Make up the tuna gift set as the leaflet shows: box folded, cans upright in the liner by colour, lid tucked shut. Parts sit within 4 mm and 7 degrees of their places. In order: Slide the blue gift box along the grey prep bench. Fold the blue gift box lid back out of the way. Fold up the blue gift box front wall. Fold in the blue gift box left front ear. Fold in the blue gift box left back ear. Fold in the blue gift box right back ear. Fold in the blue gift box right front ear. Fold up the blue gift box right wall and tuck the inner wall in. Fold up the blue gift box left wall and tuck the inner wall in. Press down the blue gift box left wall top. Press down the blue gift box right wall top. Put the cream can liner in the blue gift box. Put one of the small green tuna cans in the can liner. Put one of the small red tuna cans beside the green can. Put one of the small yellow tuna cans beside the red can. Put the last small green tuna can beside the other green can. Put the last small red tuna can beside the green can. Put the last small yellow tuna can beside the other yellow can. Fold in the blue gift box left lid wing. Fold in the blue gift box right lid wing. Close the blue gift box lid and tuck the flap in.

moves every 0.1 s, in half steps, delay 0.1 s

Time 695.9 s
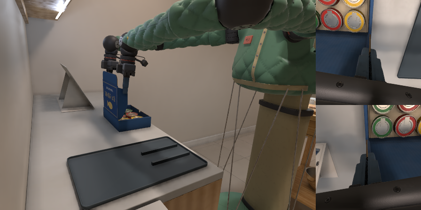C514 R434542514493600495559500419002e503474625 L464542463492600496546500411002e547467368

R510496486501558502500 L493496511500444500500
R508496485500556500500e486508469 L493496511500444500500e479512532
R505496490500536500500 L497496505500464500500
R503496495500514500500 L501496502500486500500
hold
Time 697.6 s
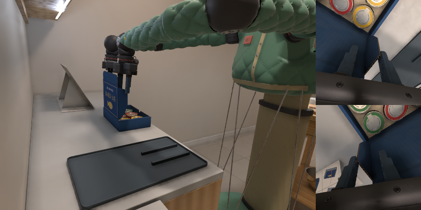C514 R435541512492600498531500405040e502475623 L463541465494600493570500429040e545468371

R496478514498436501500 L513480483502564499500e508492487
R494476515498432501500 L513478483501568502500e513490481
R492474513499434498500 L511474482501566502500e511494484
R489472510499434498500 L509474482502566499500e510498486
R486470509500432500500 L504472480502566499500e510492486
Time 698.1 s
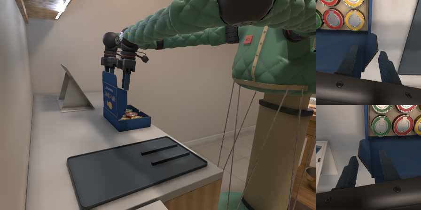C514 R432536515495600493577499436040e503472626 L465536461491600499521501402040e550464364

R486474509500434500500 L502476480500566500500e506494492
R484482507502434499500 L501482479499566498500e504500494
R483490506504434501500 L499490477498566494500e499506503
R482494502507436502500 L497496478496566495500e496504506
R482496502506436500500e479500461 L497500478496566495500e493506511
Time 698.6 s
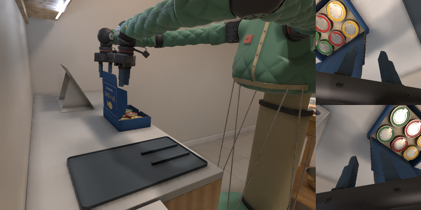C514 R427533517500600494600500498040e502469624 L464533455495600502455500411040e552461361

R480496502508434499500 L496498476498566494500e491508511
R478492503506434500500 L494492477498564494500e491504511
R484506503506440500500 L499506477496560495500e490512514
R486512502504448501500 L498512482497552497500e487514517
R492526501503468501500 L499526490499532498500e490520514
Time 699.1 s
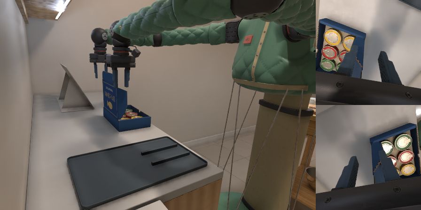C514 R421535518502600500586498550040e499467619 L462535450501600501416502446040e552461361

R502546499 L503546497
R511536494 L503538510
R520516489501500502500 L502518520
R527504487 L504504526
R530498484 L503498528
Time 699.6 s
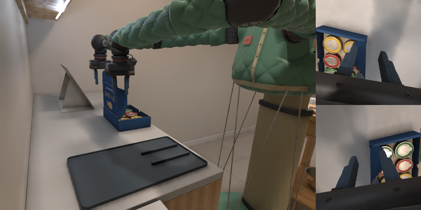C514 R424542517501600501585498552040e499472618 L462542453502600501415502448040e550466363

R529496480 L499496528
R524496475 L492496528
R519496473 L487498523
R515496470e486504464 L482498523e474506538
R515496470e486504464 L482498523
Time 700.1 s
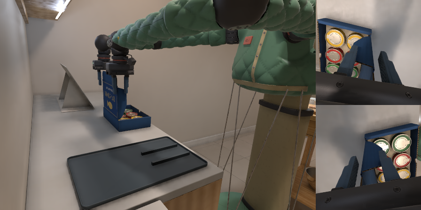C514 R429542511501600501585499552040e498472616 L459542460502600501415502448040e546466369

R517496469e487506466 L485496524
R514496479 L493498517
hold
hold
R504496499
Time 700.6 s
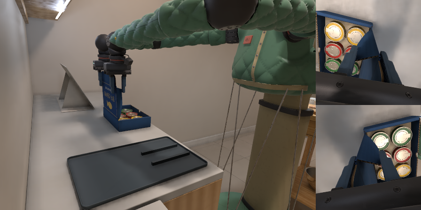C514 R431542507501600501585499552040e497472614 L457542464502600501415502448040e544466373

hold
R501496497500500500469 L500496500500500500469
R499496492 L496496499
R498498488 L492496501
R499496490 L496498499
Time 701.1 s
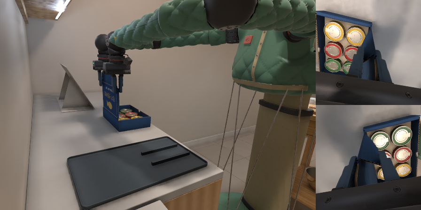C514 R430542506501600501585498552018e497472613 L456542464502600501415502448008e543466374

hold
hold
R506496498500500500522 L502496499501500502540
L502496499501500502540
L502498499500500500540
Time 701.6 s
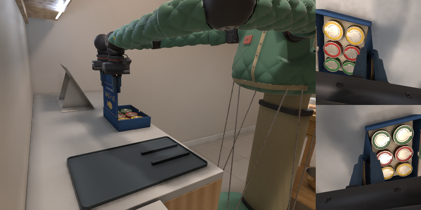C514 R430542506501600501585498552028e497472613 L455542464501600501415502448019e543466374

L502498499500500500540
L502498499500500500520
hold
hold
R503496497500500500497
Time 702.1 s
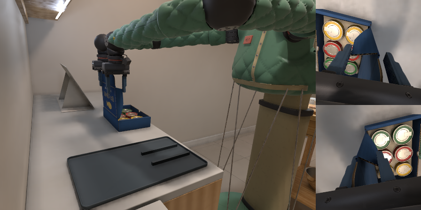C514 R430542506502600501585498552031e497472613 L455542464502600501414502448061e543466374

R503496497500500500496 L504496499
R503478497500500500509 L504478499
R501448497 L503450497
R501420497 L517438482
R504410499e492468488 L543448457e524476465
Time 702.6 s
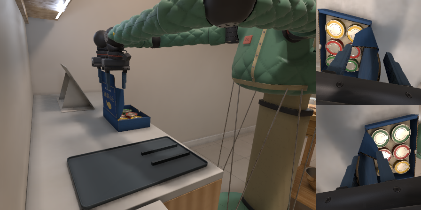C514 R430531505502600501585498552030e496469613 L457533461502600501415502448061e544462372

R510414491 L571470439500496500500
R515416474 L590492435500490500500
R527444453 L601514461500478500500
R538478435 L605528499500462500500e529522467
R545502424e478506440 L607538530500454500500e519522481
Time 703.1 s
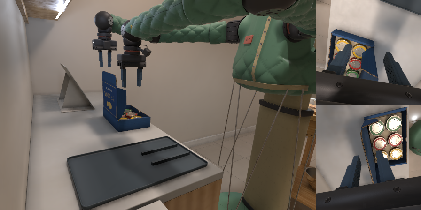C514 R436517494502600501585498552030e494462608 L482535453500600501427501431061e558461354

R548506421e478504433 L607542543498450501500
R538502441 L607540545498450501500
R520500472 L609540544500450500500
R507496496 L582528532500462500500
L538512515
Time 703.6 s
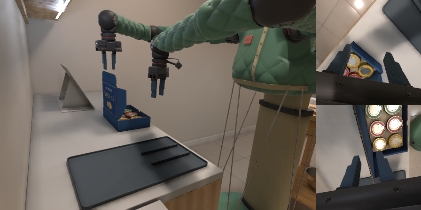C514 R442518485502600501585498552030e492462601 L506545463499600500459499409061e561468351

L508500504
L500498500501500497500
L502498499
hold
R502502499499500503500
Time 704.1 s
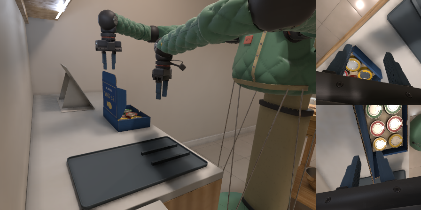C514 R442518484502600501585498552030e492462601 L506546463500600500460500408061e561469351

R498514501497502505500
R498524501497502505500
R500528500
R502530499
R501530497
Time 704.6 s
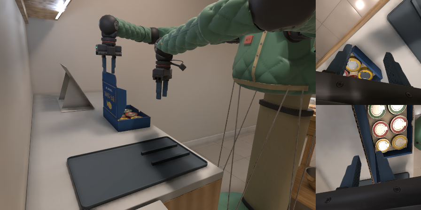C514 R441526485499600499586501552030e492466602 L506545463500600500460500408061e561469351

R503520497
R504508499
hold
hold
R504496499500500500470
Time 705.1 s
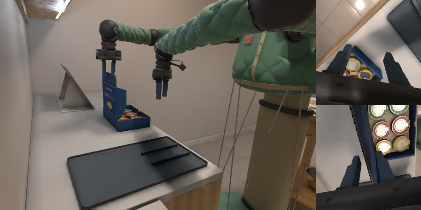C514 R441528485499600499586501552030e492467602 L507545463500600500460500408061e561469351

hold
hold
L502498499
hold
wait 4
R504498501494500508500
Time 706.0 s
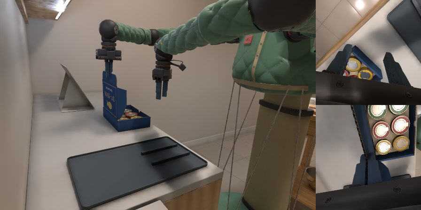C514 R441528485499600499586501551002e492467601 L506545463500600500460500408061e561469351

R507500502486500521500
R509500503481500532500
R509502503480498534500e516512541
R507504502480498534500
R507504502480500534500
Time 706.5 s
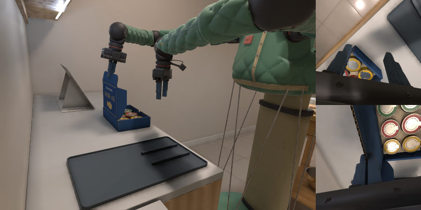C514 R443528485477596486583527550002e497469614 L507545463500600500460500408061e561469351

R507504502480500534500
R504506501480500534500
R506506500480500534500
R507506502480498534500
R507506502480498534500
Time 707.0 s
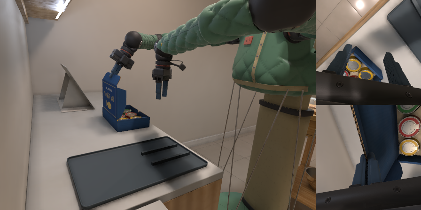C514 R444529486449581470570559541002e503476626 L506545463500600500460500408061e561469351

R506508500480498534500
R506508498480498534500
R506506498481500532500
R506506498487500523500
R503502497493500511500
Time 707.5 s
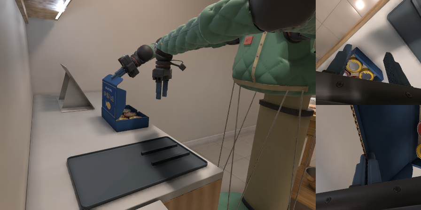C514 R445530487429556457548583528002e510487634 L506545463500600500460500408061e561469351

hold
hold
R502496499
hold
hold
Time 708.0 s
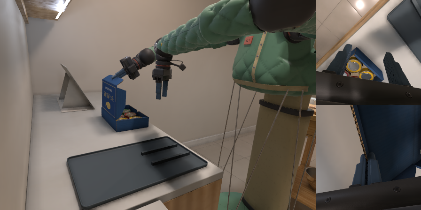C514 R445530487428554457546584527002e511487634 L506546463500600500460500408061e561469351

hold
hold
R504496499500500500500
hold
hold
hold
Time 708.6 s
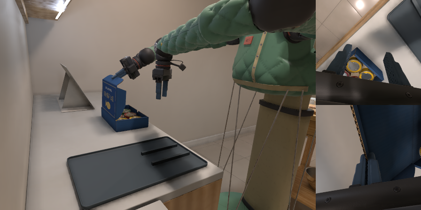C514 R445530487428554457547584528002e511487634 L506545463500600500460500408061e561469351

R501498497499500503540
R501500497499500503540
R501502497499500503540
R501502496499500503540
R503500497501500502525
hold
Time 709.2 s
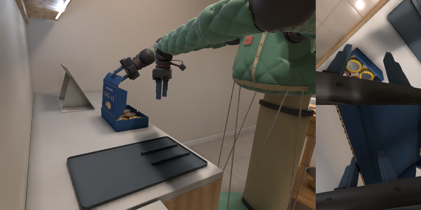C514 R445531487427553456545585527042e511488634 L506546463500600500460500408061e561469351

R504496499
hold
hold
hold
R501494497503500495500
R501488497513500477500
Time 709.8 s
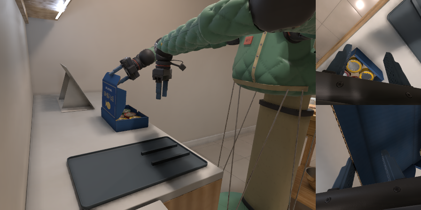C514 R445531487428553456546585528049e510487634 L506545463500600500460500408061e561469351

R501482497523500461500
R501476496527500455500
R501476496529500453500
R499474496529500453500
R494474494529500453500
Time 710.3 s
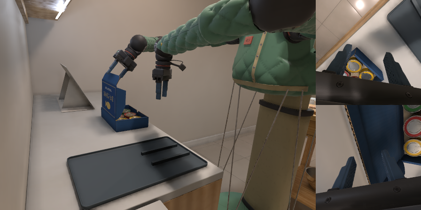C514 R444527487452583471571556543049e502472623 L506546463500600500460500408061e561469351

R488472489531500452500e456462411
R483472487529500453500e455464401
R482470485529500453500
R485472486526500458500
R492478490513500477500
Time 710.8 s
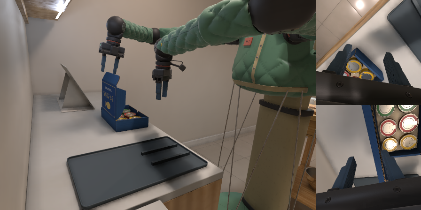C514 R439520483496600498586504552049e492463601 L506545463500600500460500408061e561470351

hold
hold
hold
hold
hold
